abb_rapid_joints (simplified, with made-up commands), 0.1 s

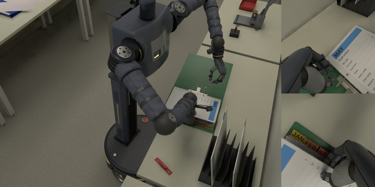R joints 70 22 -116 109 -122 54 -2, 349 34 799, -11 75 -65, 14 -63 -76, 14, tips 15 32 125, 21 62 125, 4 60 125, -13 61 122, -28 64 109. L joints 61 88 -99 129 57 -32 50, 337 273 878, -26 -29 -92, -96 19 21, 7, tips 15 -38 123, 21 -60 124, 4 -61 124, -12 -61 122, -27 -63 109. Torso joints 747. Base. Camera 649 -904 1990, -39 56 -73, 82 58 0
T_ROB_R: MoveAbsJ [70.4,21.9,-115.6,109.0,-122.0,54.2,-2.0], v10, fine, tool0;
T_ROB_R: g_MoveTo 13.9;
T_ROB_R: Set_thumb [14.8,32.3,124.7];
T_ROB_R: Set_index [21.2,62.0,125.3];
T_ROB_R: Set_middle [4.0,60.3,125.3];
T_ROB_R: Set_ring [-13.1,61.4,121.8];
T_ROB_R: Set_little [-27.9,63.9,109.3];
T_ROB_L: MoveAbsJ [60.7,87.6,-99.2,129.2,57.1,-31.8,49.6], v10, fine, tool0;
T_ROB_L: g_MoveTo 7.4;
T_ROB_L: Set_thumb [15.4,-37.9,122.6];
T_ROB_L: Set_index [20.8,-59.9,124.2];
T_ROB_L: Set_middle [3.6,-60.6,124.4];
T_ROB_L: Set_ring [-12.3,-61.2,121.8];
T_ROB_L: Set_little [-27.3,-63.3,109.3];
Set_torso [747.3];
Set_base [0.0,0.0,0.0];

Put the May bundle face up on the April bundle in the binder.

T_ROB_R: MoveAbsJ [73.2,18.5,-117.1,107.6,-117.7,61.2,-2.9], v150, fine, tool0;
T_ROB_R: g_MoveTo 12.5;
T_ROB_R: Set_thumb [14.8,32.5,124.7];
T_ROB_R: Set_index [20.9,60.9,125.3];
T_ROB_R: Set_ring [-13.0,60.8,121.7];
T_ROB_R: Set_little [-27.3,64.6,109.7];
T_ROB_L: MoveAbsJ [65.0,79.2,-94.4,129.9,59.4,-42.3,56.6], v400, fine, tool0;
T_ROB_L: g_MoveTo 0.0;
T_ROB_L: Set_thumb [16.4,-49.2,119.0];
T_ROB_L: Set_index [20.8,-53.2,122.7];
T_ROB_L: Set_middle [4.1,-57.9,124.2];
T_ROB_L: Set_ring [-12.3,-61.1,121.8];
T_ROB_L: Set_little [-27.3,-63.2,109.3];
